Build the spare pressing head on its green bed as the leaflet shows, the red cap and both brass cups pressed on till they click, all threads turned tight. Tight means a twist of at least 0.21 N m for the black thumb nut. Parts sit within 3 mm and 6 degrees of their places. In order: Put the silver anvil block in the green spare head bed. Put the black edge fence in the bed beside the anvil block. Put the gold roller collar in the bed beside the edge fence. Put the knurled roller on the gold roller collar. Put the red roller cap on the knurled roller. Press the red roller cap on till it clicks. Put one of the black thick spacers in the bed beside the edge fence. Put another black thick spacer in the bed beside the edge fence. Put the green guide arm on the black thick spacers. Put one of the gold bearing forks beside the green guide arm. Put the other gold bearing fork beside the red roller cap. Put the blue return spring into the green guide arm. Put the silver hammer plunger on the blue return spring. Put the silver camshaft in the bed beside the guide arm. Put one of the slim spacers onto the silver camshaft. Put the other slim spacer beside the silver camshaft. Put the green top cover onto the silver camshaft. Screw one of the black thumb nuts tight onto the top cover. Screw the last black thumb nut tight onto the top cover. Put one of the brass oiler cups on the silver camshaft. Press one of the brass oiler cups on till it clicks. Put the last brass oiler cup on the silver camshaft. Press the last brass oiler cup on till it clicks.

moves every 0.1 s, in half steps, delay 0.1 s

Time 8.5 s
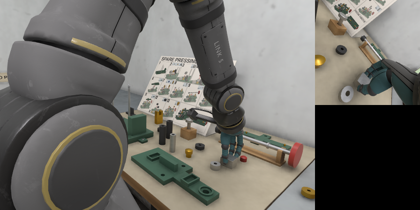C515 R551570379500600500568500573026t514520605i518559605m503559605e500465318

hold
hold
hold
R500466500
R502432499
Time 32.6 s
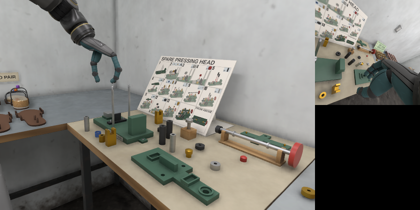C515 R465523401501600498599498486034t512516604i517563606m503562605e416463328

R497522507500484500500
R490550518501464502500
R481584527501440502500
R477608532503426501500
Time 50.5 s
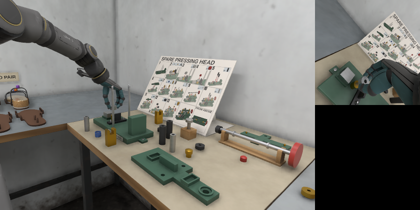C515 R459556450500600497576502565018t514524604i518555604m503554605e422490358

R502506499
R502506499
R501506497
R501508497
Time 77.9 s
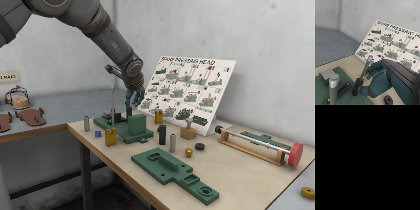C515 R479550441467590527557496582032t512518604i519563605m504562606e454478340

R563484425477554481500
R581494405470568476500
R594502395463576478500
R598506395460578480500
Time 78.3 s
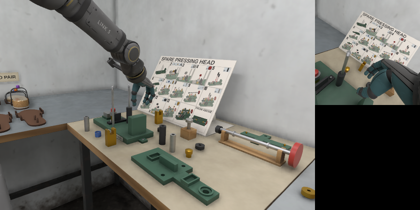C515 R489547429483596523577499563036t512515604i518563605m503564605e440471339

R586514409463570485500
R566520431470556488500
R538516459480534493500e481536539
R519510482488516495500i500501500e488524523
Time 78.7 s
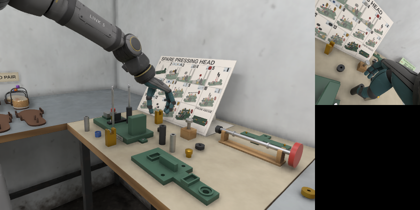C515 R505549412498600505597501525036t512515604i518563605m503564605e430475347

hold
hold
R502500499500500500500
R502504499
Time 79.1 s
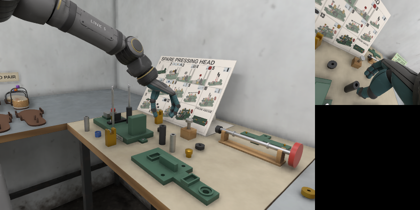C515 R507550410500600500598500518036t512515604i518564605m503564605e429478350

R501522497
R501542497
R502552499
R502550499
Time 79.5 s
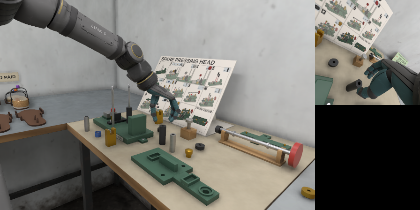C515 R507555410500600500598500518036t512515604i518564605m503564605e429479351

R502538499
R500524500
hold
hold
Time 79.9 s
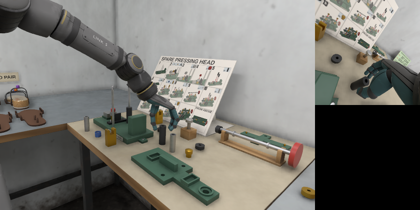C515 R507561410500600500598500518036t512515604i518564605m503564605e429482353

hold
Rt501507500i500494500m500494500
Rt502511500i500489500m500487500
hold
Rt501506500m500493500
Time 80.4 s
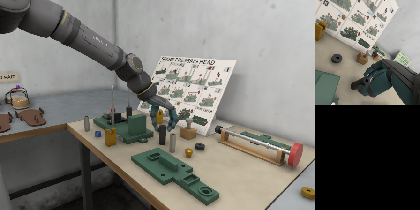C515 R507562410500600500598500518022t513522605i518557605m503556606e429483354

Ri500498500
Rt500505500i500498500m500497500
Rt500507499i500497500m501496499
Rt500509498i500496499m501495498
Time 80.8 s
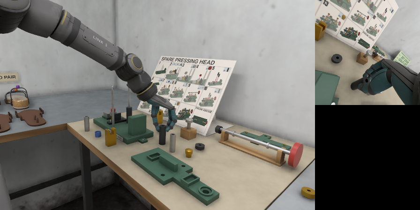C515 R507561410500600500598500518016t514524605i518554606m503552606e429483353

Rt500509497m501495497
Rt500510496i499495497m500494496
Rt499511496
hold
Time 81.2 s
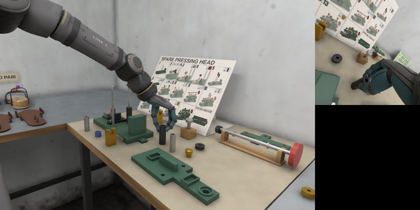C515 R507562410500600500598500518015t514525604i518553605m503551605e429483353

hold
R501482497
R499464498
R490442503
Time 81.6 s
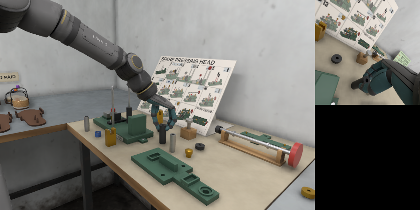C515 R507560410500600500598500518015t514525604i517554604m503551605e429482353

R477428512
R458410523
R440400531
R425398538
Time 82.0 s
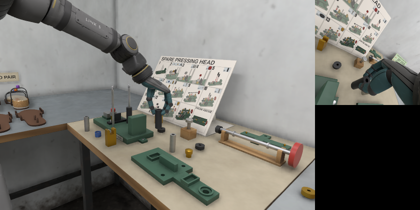C515 R502547413500600500598500518015t514525604i517554604m503551604e426478350

R417400540
R413404542
R413408545
R409412547
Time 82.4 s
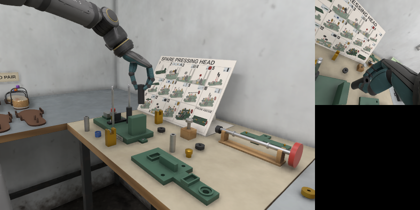C515 R486529420500600500598500518015t514525604i517554604m503551604e421474346

R408418548
R403434548
R408456545
R436494533
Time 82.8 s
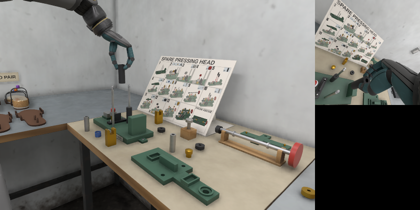C515 R469515429500600500598500518015t514525604i517554604m503551604e417476348

R466522518
R491528505
hold
hold
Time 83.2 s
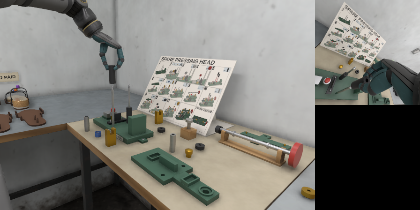C515 R462517433500600500598500518015t514525604i517554604m503551604e415479350

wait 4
R503498498
hold
hold
R503502498501500502500
R503504498500500504500
R503506498499500505500
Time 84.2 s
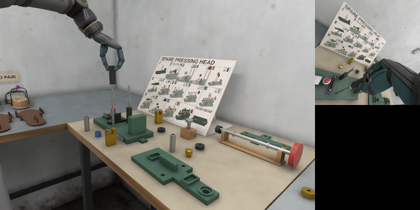C515 R463518433500600500598500518015t514525604i517554604m503551604e415479350

R502508499
R502508499
R500508500
R502506499
